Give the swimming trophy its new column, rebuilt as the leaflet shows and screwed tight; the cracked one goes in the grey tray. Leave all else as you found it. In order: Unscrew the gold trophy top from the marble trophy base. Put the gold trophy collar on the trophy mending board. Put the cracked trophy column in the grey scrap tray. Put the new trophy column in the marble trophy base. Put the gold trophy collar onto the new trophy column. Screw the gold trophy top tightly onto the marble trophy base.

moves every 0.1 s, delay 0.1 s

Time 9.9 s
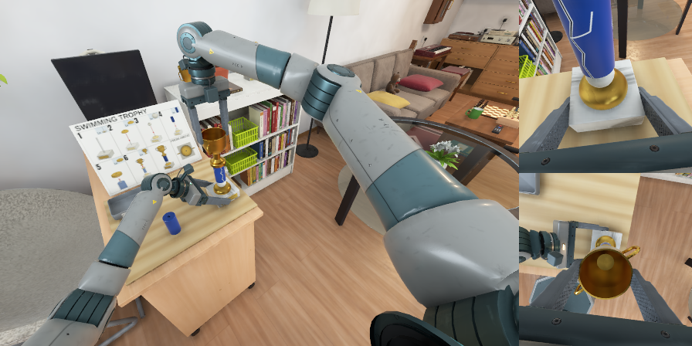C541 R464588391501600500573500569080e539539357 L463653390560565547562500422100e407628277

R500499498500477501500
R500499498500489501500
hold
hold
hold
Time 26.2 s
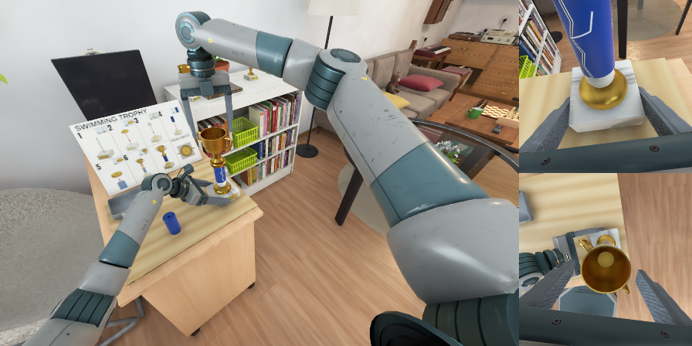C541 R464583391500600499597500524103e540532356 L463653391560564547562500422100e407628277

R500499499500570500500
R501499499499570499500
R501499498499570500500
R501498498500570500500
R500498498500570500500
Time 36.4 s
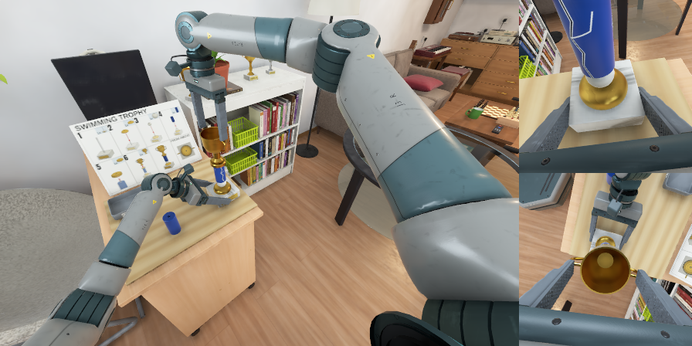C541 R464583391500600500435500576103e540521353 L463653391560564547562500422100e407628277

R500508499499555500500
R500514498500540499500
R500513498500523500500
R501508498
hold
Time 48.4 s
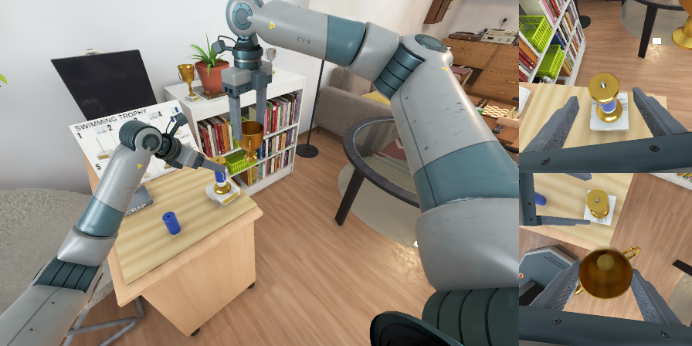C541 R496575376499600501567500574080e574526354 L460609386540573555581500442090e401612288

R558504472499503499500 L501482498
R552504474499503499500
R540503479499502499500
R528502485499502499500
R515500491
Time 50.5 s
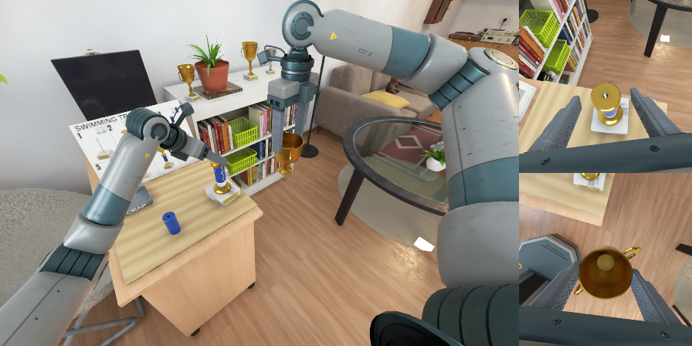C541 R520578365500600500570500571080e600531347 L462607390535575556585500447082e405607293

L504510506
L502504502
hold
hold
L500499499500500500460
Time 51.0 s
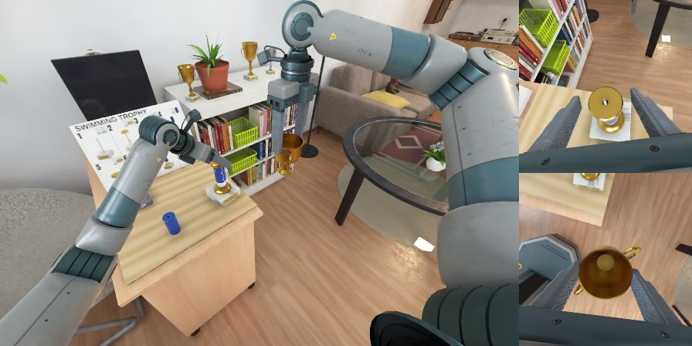C541 R520578365500600500570500571080e600531347 L465612393535575556585501447082e408610293

L499499499500500500460
L499498499500500500460
L499498498500500500460
L499498498500500500490
L500499498500500500490
L500499499500500500490
hold
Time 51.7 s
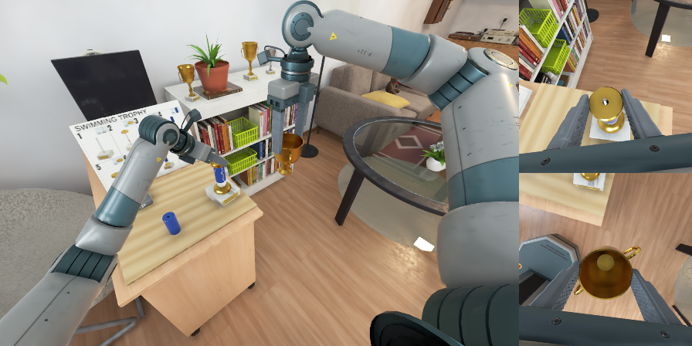C541 R520578365500600500570500571080e600531347 L465612393535575556585501447053e408609293

hold
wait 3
L499492498
L499484498
L498470498
L496463498500501500500
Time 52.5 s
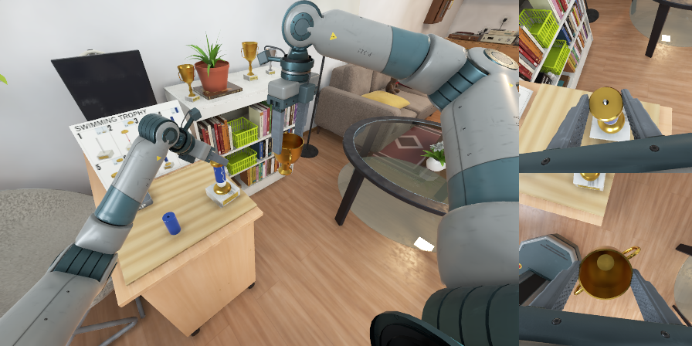C541 R520578365500600500570500571080e600531347 L465611393535575556585501447053e408608294

L483471497500506499500
L468489496500512500500
L455513494500517499500e470502485
L450530493500520499500e470509480
L453544491500521499500e475514478
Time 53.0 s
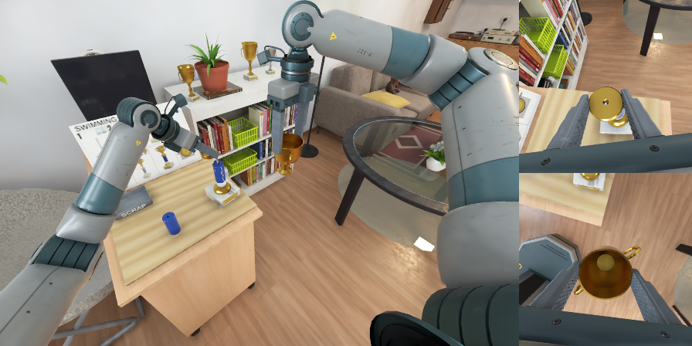C541 R520578365500600500570500571080e600531347 L456603392540575552579501438053e401602295

L459551490501521500500e479514480
L465557488501521500500e484513482
L468559487500521500500e489511486
L472557488500519500500e494508490
L476554489500516500500e498506494
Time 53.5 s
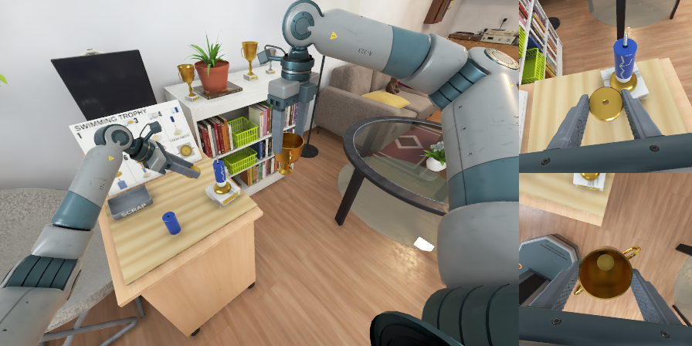C541 R521577365500600500570500571080e601531346 L441621389553575539559500419053e392608286

L483545492500511501500e501505497
L488536494500508501500
L493529496
L495526497500503501500
L497526498
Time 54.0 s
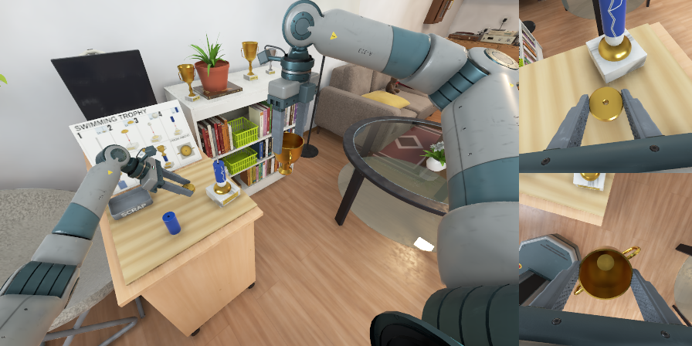C541 R521578365500600500570500571080e601531347 L433642386560575527541500409053e392610284

L498524498501501500500
L499522498
L500517498
L500511499
L500505499500500500525
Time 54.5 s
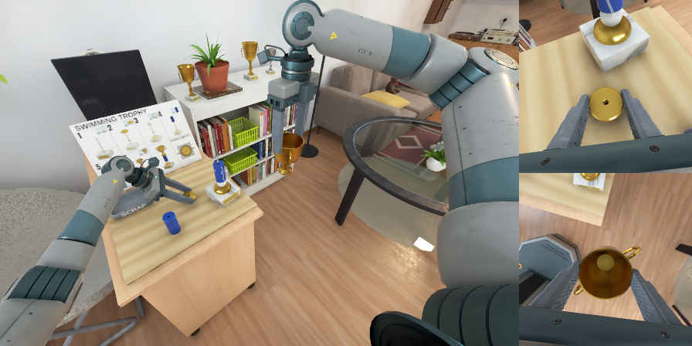C541 R520577365500600500570500571080e601531347 L432653385561575527540500408053e393613283

hold
hold
hold
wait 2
L497496497
L493490496500500500503
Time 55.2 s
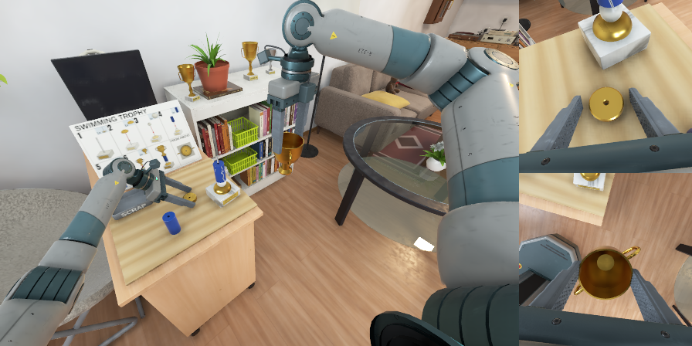C541 R520577365500600500570500571080e601531347 L432654386561575527540500408078e393613283

L487480493
L485469491500498500500
L497461491500493500500e489499492
L515456493500487500500e496507491
L531455495500483500500
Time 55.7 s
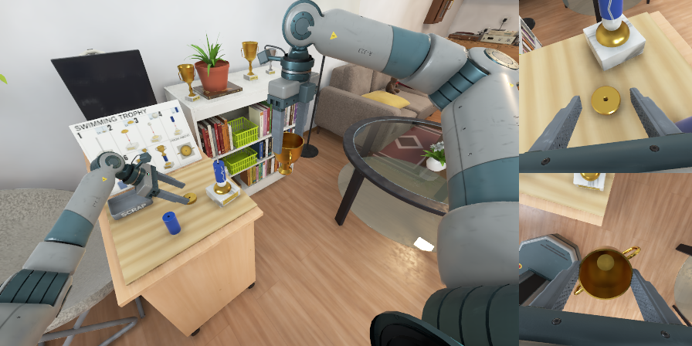C541 R521577365500600500570500571080e601531347 L429644383559575529544500410081e389612281

L540454497501481500500
L543453500501480499500
L543454502500480499500
L543454504500479499500e524497518
L542455507500480499500e528494523
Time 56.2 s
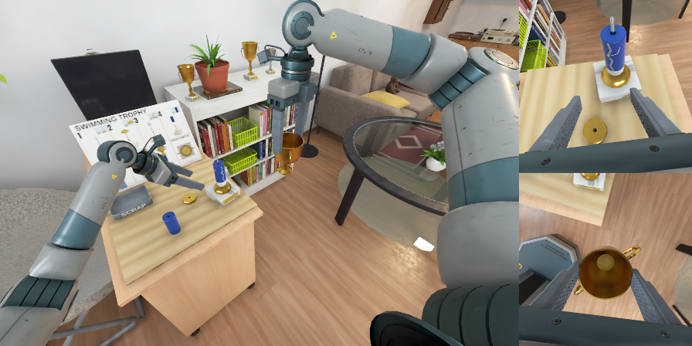C541 R520577365500600500570500571080e600531347 L443627383550575543565501424081e391615280

L540457509501481499500e530491525
L535461509500483500500e528488525
L526470507500487500500
L518479505500491500500
hold
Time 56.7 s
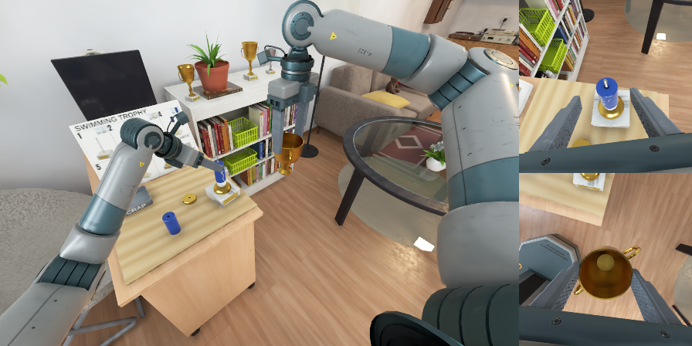C541 R520578365500600500570500571080e600531347 L459611386537575554582500443081e402612289

L504494500
hold
hold
hold
L501504501500500500485
L502510504
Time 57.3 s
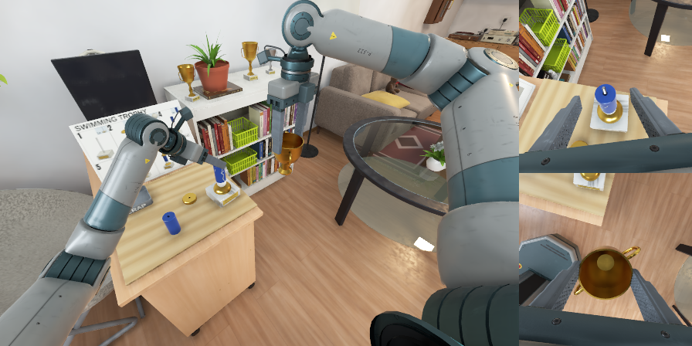C541 R520578365500600500570500571080e600531347 L461609387535575556585500447081e404610291

L506522509
L509531513
L511537515
L510536516501500499500
L509529514
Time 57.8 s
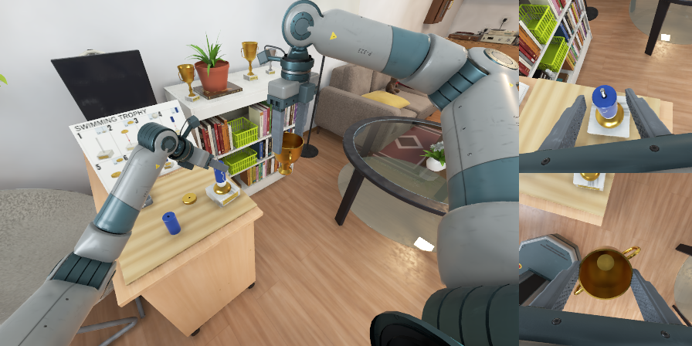C541 R520578365500600500570500571080e600531347 L464618392535575556584500446066e407613291

L507520510
L504510506
hold
hold
hold
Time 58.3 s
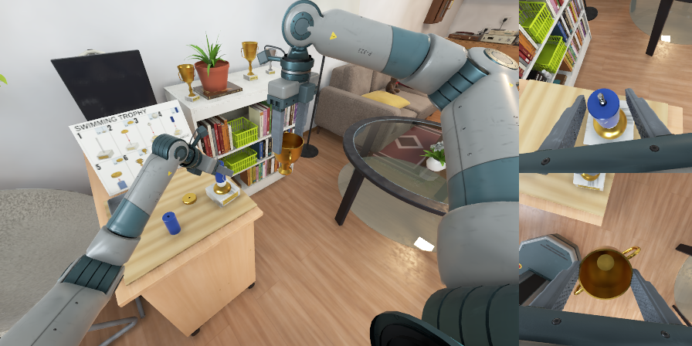C541 R520578365500600500570500571080e600531347 L467626396536575556584500446066e410616290

L500499499500499500460
L500499499500499500460
L500499498500500500460
L499499498500500500462
hold
hold
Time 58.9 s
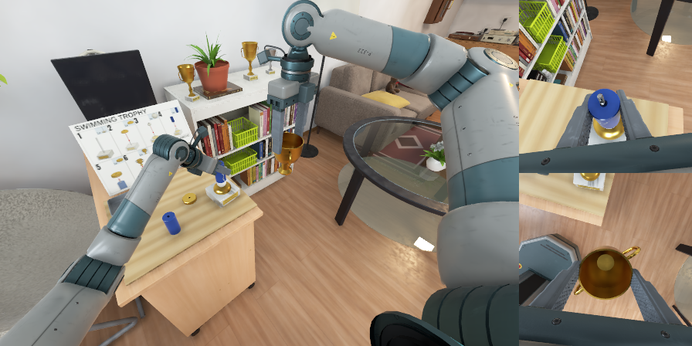C541 R520578365500600500570500571080e600531347 L467626396535575556585500447038e410616290

L500492499e504498503
L500483499
L500467499
L499454499
L499445498
L499440498e501467521
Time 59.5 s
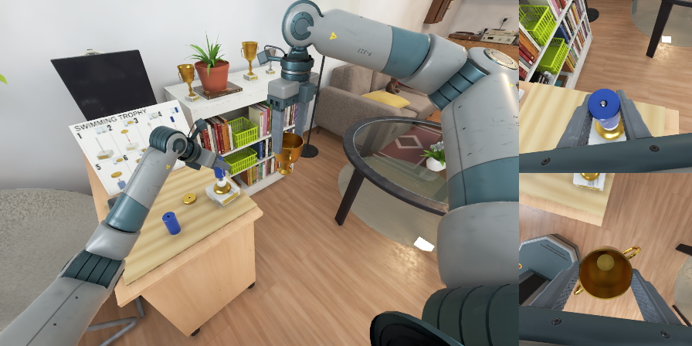C541 R520578365500600500570500571080e600531346 L467619396535575556585500447038e411612293

L499439498
L496441498
L484452497500498500500
L469467495500495500500
L451489493500493500500e476499491
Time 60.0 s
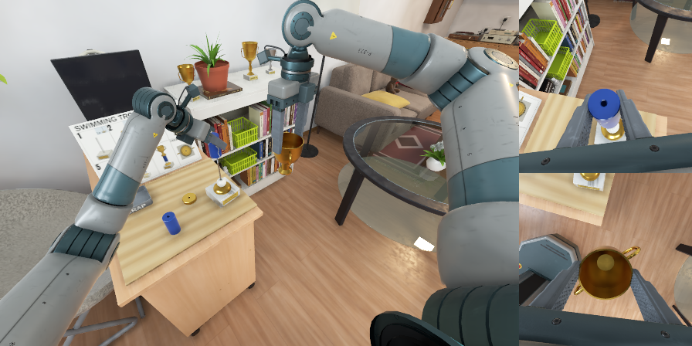C541 R520578365500600500570500571080e600531346 L465595396535575556585500447038e409598300

L440508491500491500500e471512481
L434521490500490500500e469521475
L432525490500489500500
L432527490500489500500
L431527490500489500500
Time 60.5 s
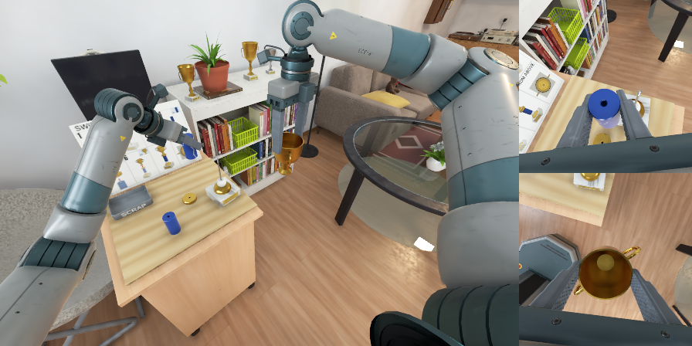C541 R520577365500600500570500571080e600531347 L445596393529575560590500457038e398602293

L431527490500489500500
L431526490500489500500e474516470
L431526490500489500500e477515470
L432527490500489500500e479514471
L432527489500489501500e478511471
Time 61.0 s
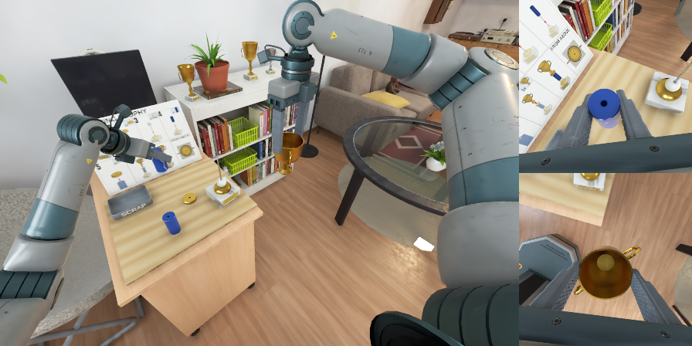C541 R521577365500600500570500571080e601531347 L414608390519575564596499473038e386609281

L432526490500489501500e479510472
L432527490500490501500e481509473
L435529490500490500500
L446531491500492500500
L459534493500493500500
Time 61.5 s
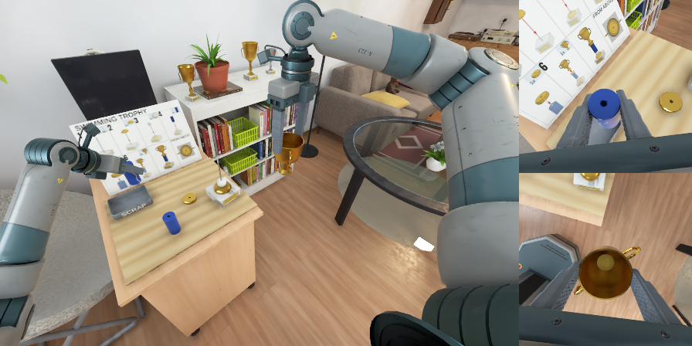C541 R521577365500600500570500571080e601531347 L387620386509575566599500487038e377613269

L475537495
L487537497
L494533498
L498526499
L499516499
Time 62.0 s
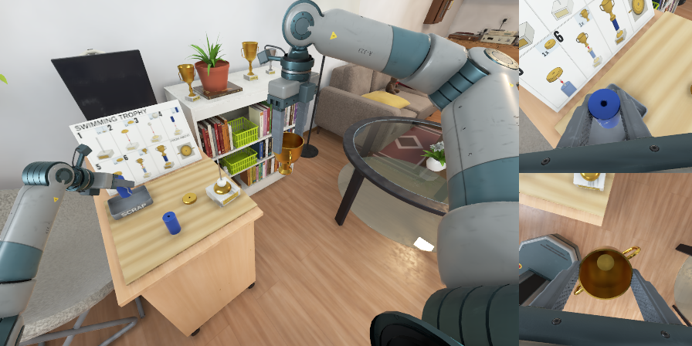C541 R521577366500600500570500571080e601531347 L376634385505575566600499493038e376618262

hold
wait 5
L501498499
hold
hold
L500503499
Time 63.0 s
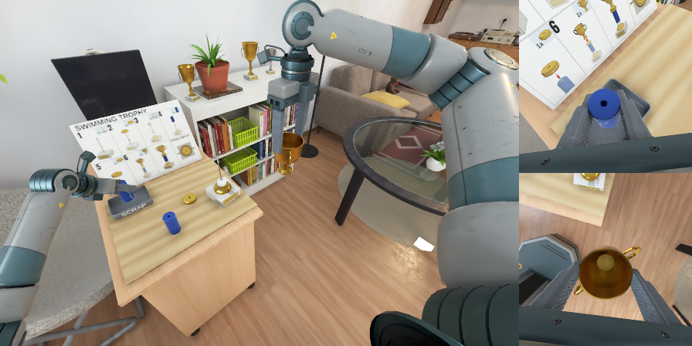C541 R520577366500600500570500571080e601531347 L375639385505575566600500493038e376620261

L500507499
L500514499
L500516499
L500516499e508508499
L500513499e508507499
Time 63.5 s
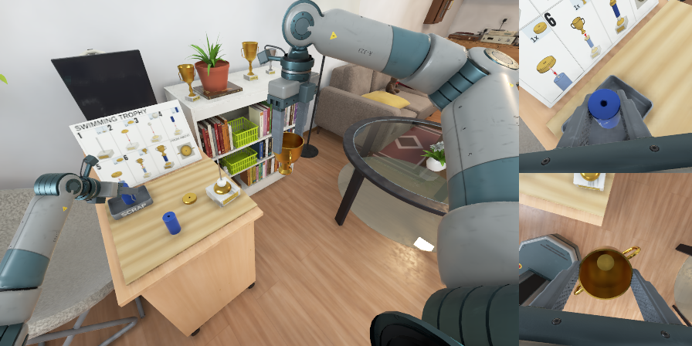C541 R520577366500600500570500571080e601531347 L375644385505575566600500493038e377621260

L501509499e506505500
L500504499500499500524
hold
L500499499
hold
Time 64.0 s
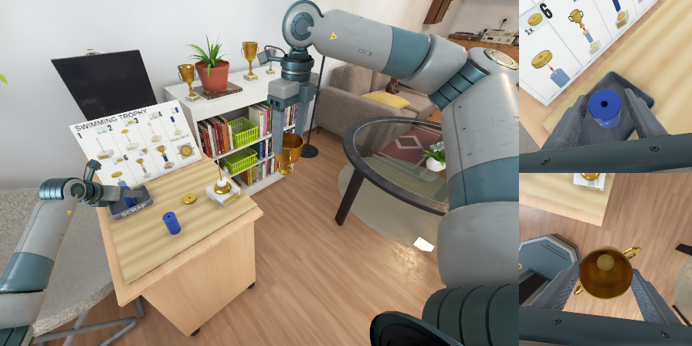C541 R521578366500600500570500571080e601531347 L375647385504575566600500494062e379623259

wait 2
L500494495501500500518
L500489490
L499479481
L500471473500501500500
L504465466
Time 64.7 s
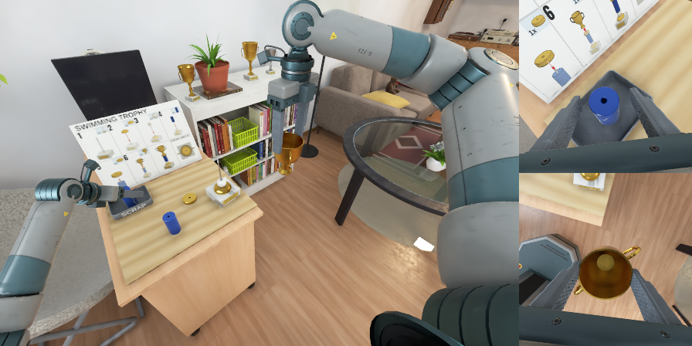C541 R520578366500600500570500571080e601531347 L375645383504575566600500494080e377623257

L511465462499503500500
L522468459499504500500
L533471458498506500500
L544478458498507500500e497505486
L551484460498508500500e502508490
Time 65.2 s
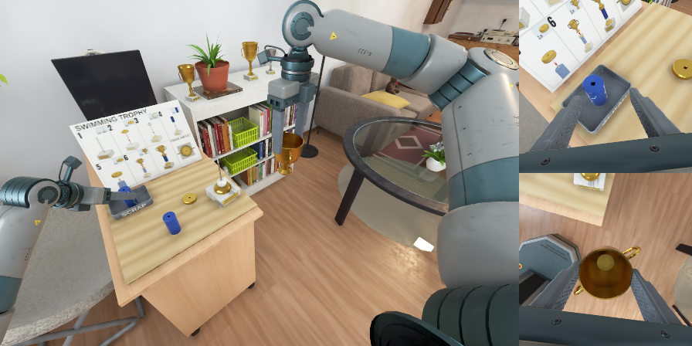C541 R521578366500600500570500571080e601531347 L381631367506575566600500491080e371622249

L557491462498509500500
L560495465497510500500
L563501469497510500500
L563506473497510500500
L561510479498509500500
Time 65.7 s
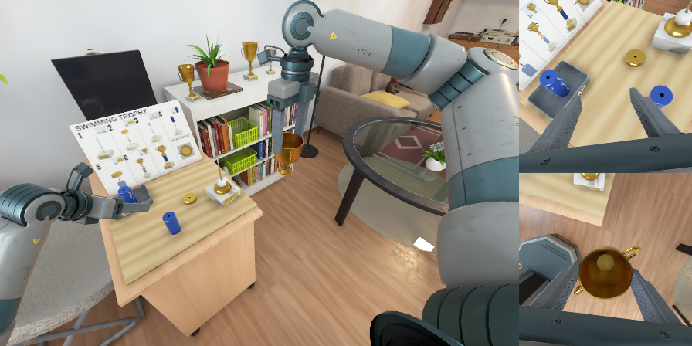C541 R520578366500600500570500571080e601531347 L401627354512576563598501480080e373626245

L555513484498508500500
L542512489498507500500
L529509493e514509505
L516504496
hold
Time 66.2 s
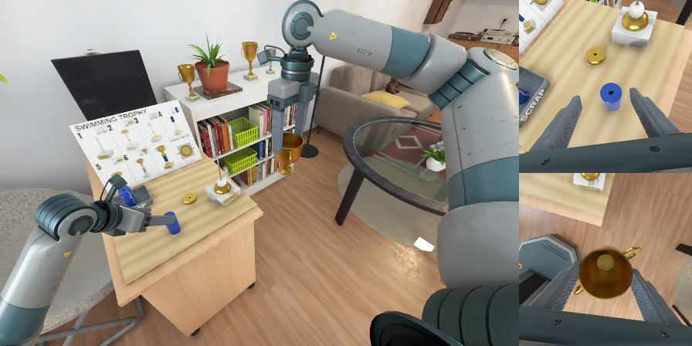C541 R520578366500600500570500571080e600531347 L423632347519578559595501469080e379631247

hold
hold
hold
L500504501500501500486
L501511504
L503523508
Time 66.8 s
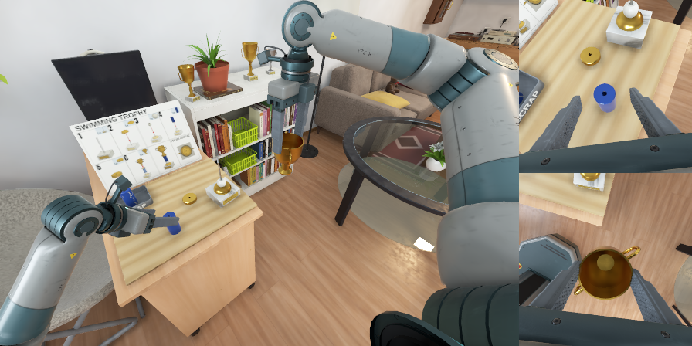C541 R520578366500600500570500571080e600531347 L425633346520579559595500468071e380632248

L504532512
L505538515
L505537516
L505530514
L504521511
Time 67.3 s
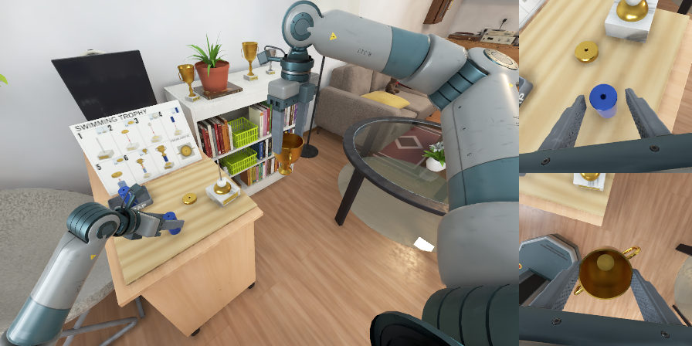C541 R520578366500600500570500571080e600531347 L427645352520579558594500467066e384635246

L503511506
hold
hold
hold
L500499499500500499460
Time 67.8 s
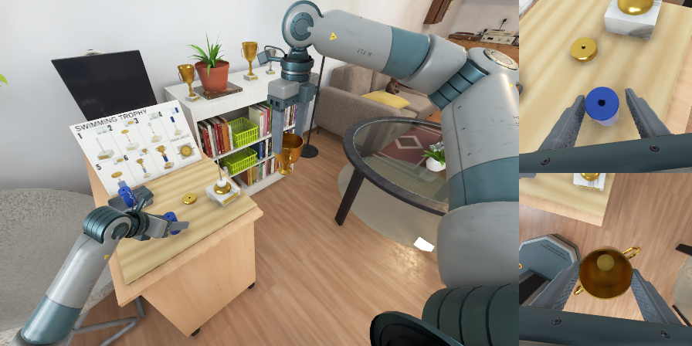C541 R520578366500600500570500571080e600531347 L428651355520579558594500467066e386637245

L500499499500500499460
L499499499500500500460
L499499499500500500490
L499499499500500500490
L500499499500500500490
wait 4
L500493499
L500485500
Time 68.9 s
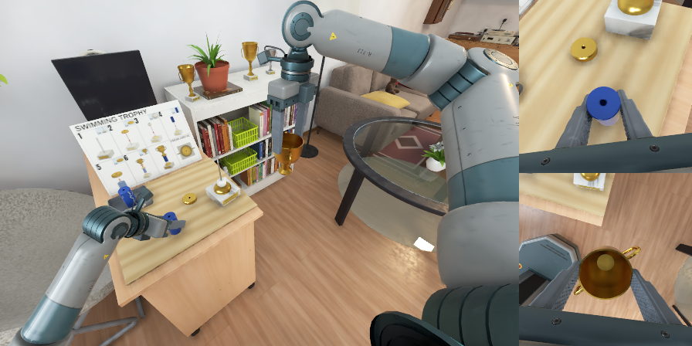C541 R520578366500600500570500571080e600531347 L428651355520579558594500467039e386637245

L501471501
L504459504500501500500e499487525
L511451511500503500500
L519447519500504500500
L527448527500505500500
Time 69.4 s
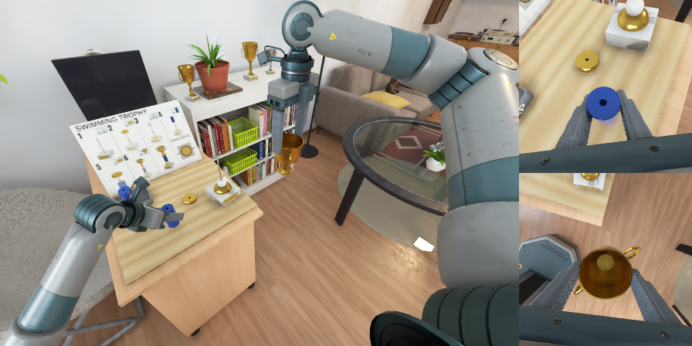C541 R520578366500600500570500571080e601531347 L429640356521579558594500466039e385633252

L532450533500505500500
L534452536500506500500
L535452537501506500500
L536452536501506500500e526466552
L536452536501506500500e528464550
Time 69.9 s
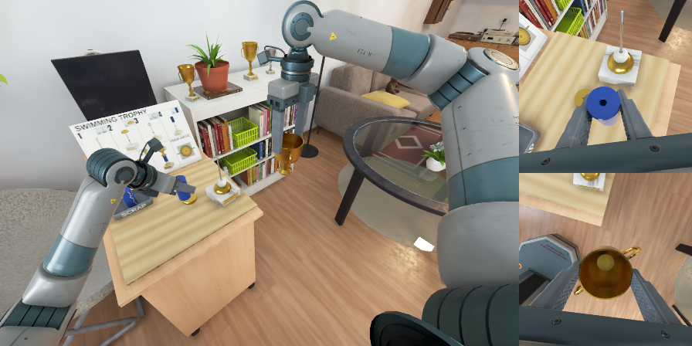C541 R520578366500600500570500571080e600531347 L442620369525579556591500459039e392621275

L536452536501506500500e529461547
L535452536501506500500e529458544
L535453536501506500500
L534455535501506499500
L530468531501505499500
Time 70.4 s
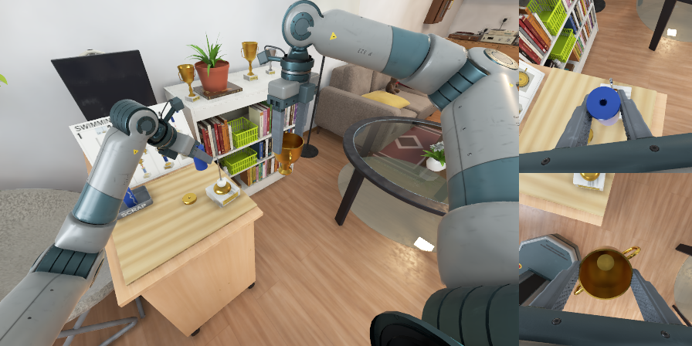C541 R520578365500600500570500571080e600531347 L457601385530579554587500451039e403604295

L525483526501504500500
L516502517501503500500
L509515509
L502520503
L500519500
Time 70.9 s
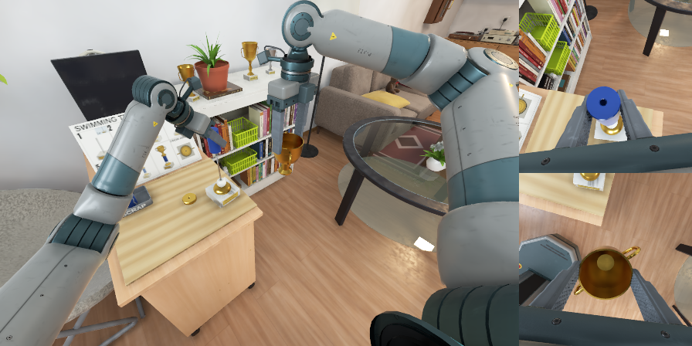C541 R520578365500600500570500571080e600531346 L466595395533579552584500446039e411595302

L500512498
L500506498
hold
hold
hold
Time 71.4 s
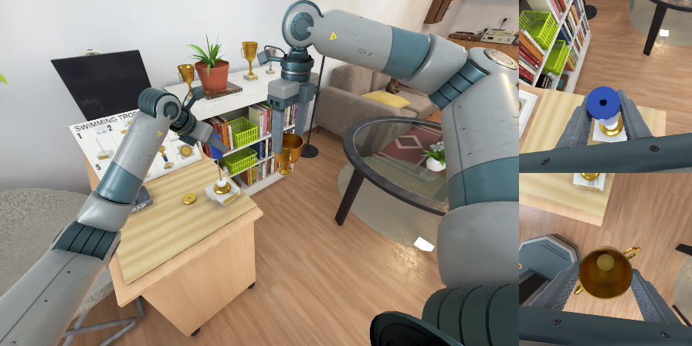C541 R520578365500600500570500571080e600531346 L467600396534578552584500446039e411598301

hold
hold
L498498498
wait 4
L499500499
L499502499e504503500
L499505499
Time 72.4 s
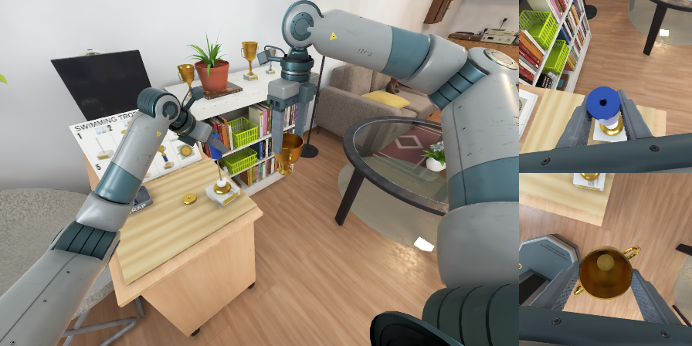C541 R520578365500600500570500571080e600531346 L466600396534578552584500446039e410598301

L500506499
L500507499
L500506499
L499506499
hold
